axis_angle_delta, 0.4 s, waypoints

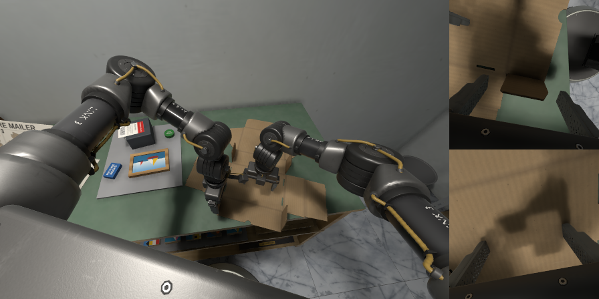R 509 -22 815, 0 0 -100, 0 -100 0, 106. L 390 109 875, 0 -7 -100, -100 0 0, 100. Base. Head 15 52. Camera 123 20 1514, 60 16 -79, 26 -97 0

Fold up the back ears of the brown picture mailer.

right position: 0.0 0.0 -1.1; rotation: 0.96 -0.22 0.17 0.1
left position: 0.3 0.0 -1.8; rotation: -0.23 -0.34 0.91 0.4
base: 0.0 0.0 0.0
